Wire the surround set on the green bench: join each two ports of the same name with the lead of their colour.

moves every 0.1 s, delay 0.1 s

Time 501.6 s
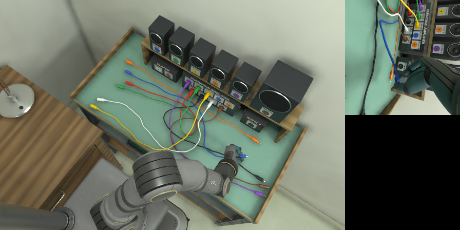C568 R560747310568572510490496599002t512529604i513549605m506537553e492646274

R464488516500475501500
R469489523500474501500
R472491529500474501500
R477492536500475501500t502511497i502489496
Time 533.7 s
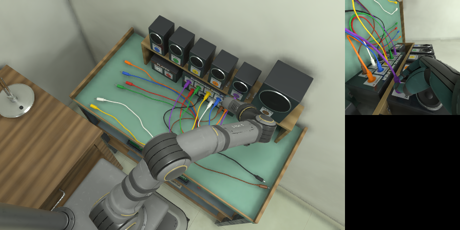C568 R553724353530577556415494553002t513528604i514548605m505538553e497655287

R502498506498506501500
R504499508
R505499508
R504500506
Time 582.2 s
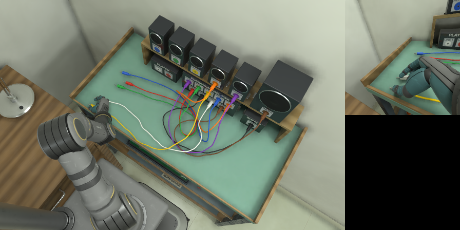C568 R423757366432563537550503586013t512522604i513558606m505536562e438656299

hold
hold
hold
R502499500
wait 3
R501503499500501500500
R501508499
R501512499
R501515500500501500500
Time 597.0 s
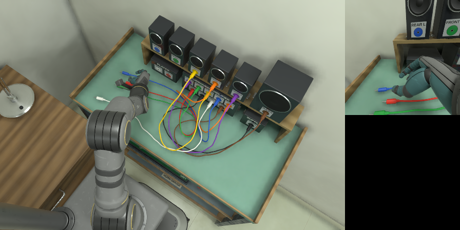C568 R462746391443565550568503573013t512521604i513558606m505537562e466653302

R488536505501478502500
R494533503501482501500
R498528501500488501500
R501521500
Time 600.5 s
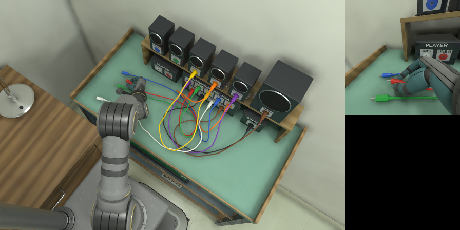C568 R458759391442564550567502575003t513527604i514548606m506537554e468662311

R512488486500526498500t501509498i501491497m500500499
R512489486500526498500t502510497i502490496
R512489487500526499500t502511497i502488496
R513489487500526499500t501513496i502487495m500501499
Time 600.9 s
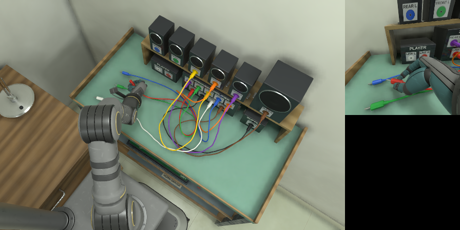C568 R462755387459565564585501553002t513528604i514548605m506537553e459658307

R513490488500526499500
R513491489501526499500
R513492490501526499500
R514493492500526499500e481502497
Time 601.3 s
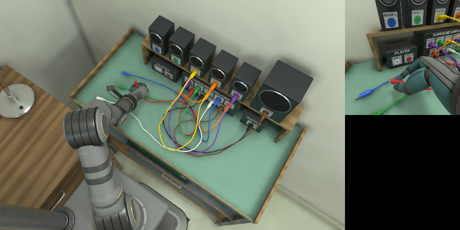C568 R466752384479565573596499528002t513528604i513547605m506538553e451655304

R515495493500526499500t502511496i502489496
R515496494500526499500t502510497i502491497
R516497495500526499500t502509497i502492497
R517498497500526499500t501506498i501495498
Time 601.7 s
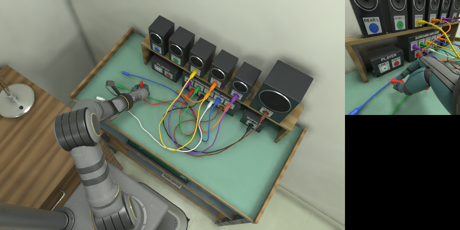C568 R471751382501564576600498500003t513528604i514548606m506538553e446656303

R517500498499525499500m500499501
R518501500500525499500i500494498
R519502501500526499500m500499502
R520503503500526499500
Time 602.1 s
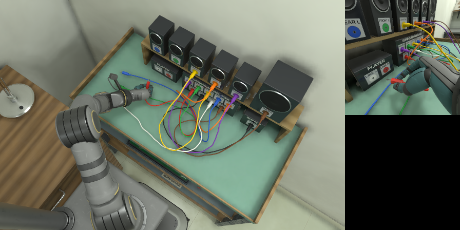C568 R477750382522564573596497473003t513527604i514548605m506537553e445660306

R521505505500526499500
R521508507500523499500
R521511510500520499500
R520514513500515500500
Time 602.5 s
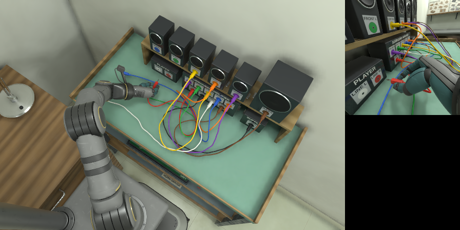C568 R484752383542564564585496448002t513528604i513548606m506537555e447667312

R518517516
R516515516500504500500
R513511515
R510506512
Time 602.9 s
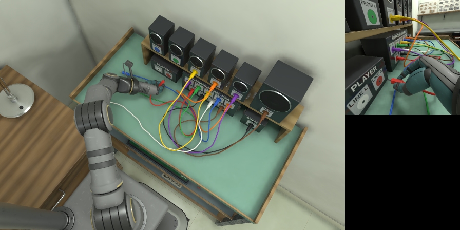C568 R489757387549564559579496439002t513528604i513548606m506537555e449676318

R506503507
hold
hold
hold
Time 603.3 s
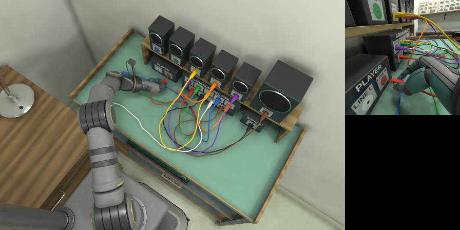C568 R492758390549564559579495439002t513528604i513548606m506537555e450679319

hold
R501500502
R502501504
R503501505
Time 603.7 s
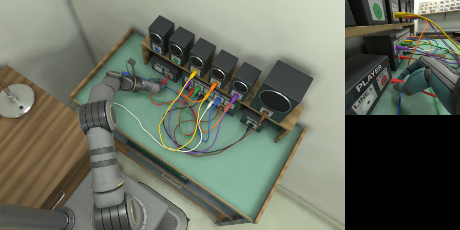C568 R492758391549564559579495439002t513528604i513548606m506537555e450679319

R504501505
R504500505
R503500504
R502500503
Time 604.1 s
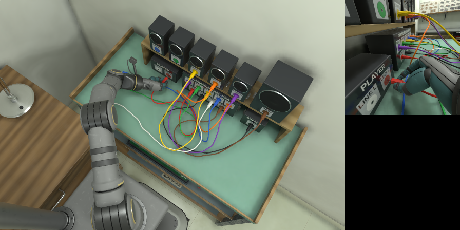C568 R493759393549564559579495439002t513528604i513548606m506537555e451681320

hold
hold
Rt500507498i501492497
Rt500508498i501491497m500501499
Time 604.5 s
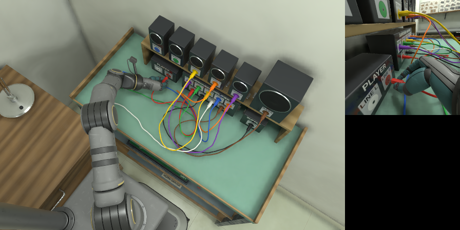C568 R493759393549564559579495439002t513528604i513548606m506537555e451682320

Rt501510497i502489496
Rt501512497i502488496
R503499501t501513496i502486495m500500499
R504499503
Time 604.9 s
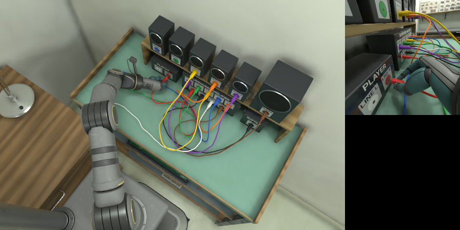C568 R493759393549564559579495439002t512528604i513548605m506538554e451682320

R506499505
R506500506t502513496
R506500506
hold
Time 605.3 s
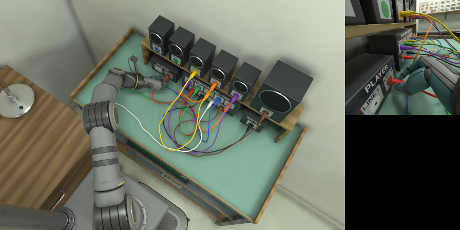C568 R494759394549564559579495439002t511528604i513548606m506538553e452682321

hold
hold
hold
R503500504
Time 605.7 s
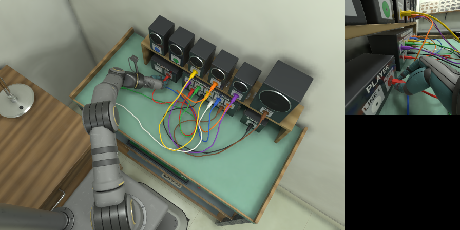C568 R494759394549564559579495439002t511528604i513548606m506538553e452683321

Rt504512496
hold
hold
R504501505500503500500t505515495i503484493
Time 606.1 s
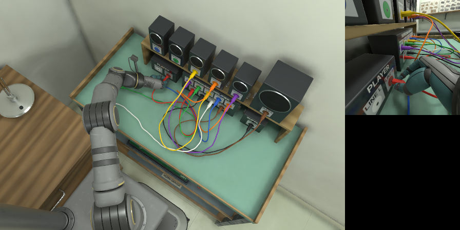C568 R494759395549564559579495439002t511529604i513548606m506538553e452683321

R504502506500507500500t506522491i505477489
R504503508500510500500t506523490i505476488
R504503510501512500500t506524490i505476488
R504502511501511500500
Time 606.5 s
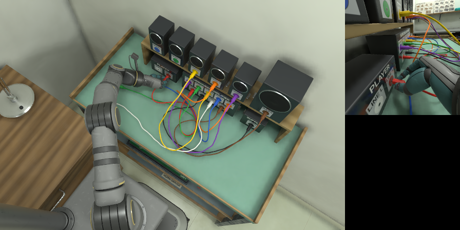C568 R494759395553564556576495435001t511529604i513548605m506538553e453686322

R505501511501509500500t505523490i505475487
R506500512500507500500
R507500512500506500500
hold
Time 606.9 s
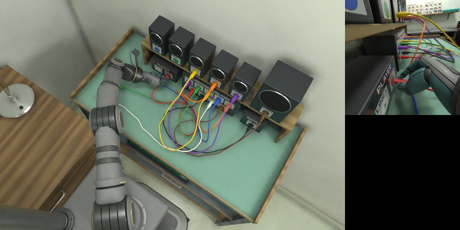C568 R494759397559564549567495426000t507533602i513550606m506538553e453695323

hold
hold
hold
hold
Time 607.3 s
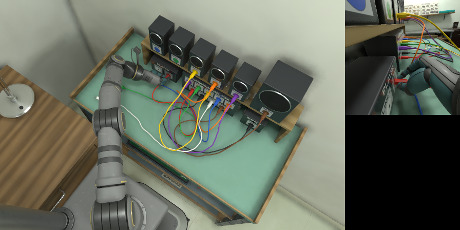C568 R495758397561564547565495424000t506534602i513550606m506538553e454699324

R503501503
R502501501
R500500499
R499499498
R499499498
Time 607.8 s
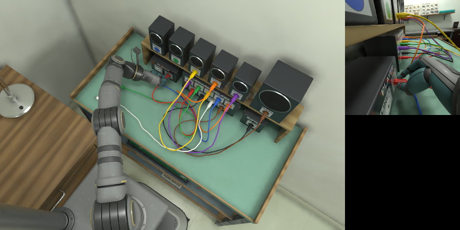C568 R494758397561564547565495424000t506533602i513550606m506538553e454698324

hold
R500499499
hold
hold
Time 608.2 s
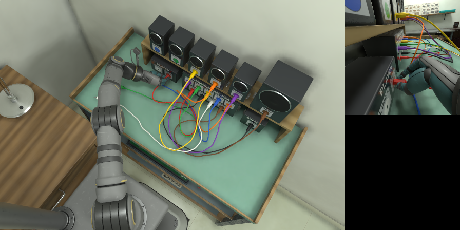C568 R494758397560564548565495424000t507532602i514549606m506538553e454696324

hold
Rt504511496i502486495
R501499500t500501500i500501500
R502499500500495501500t500499500i500501500
R502499499500489501500t500498500i499502500
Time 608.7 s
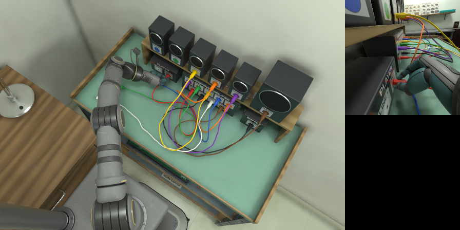C568 R494758397560564548565495424000t507532603i514550606m506538553e454696324

R501497497500487500500t501498500e495470495
R500494496500488500500t501497500i500502500
R498488493500487500500t503492501i500507499m500499503
R496482490500484501500t504493501i500506499m500498504
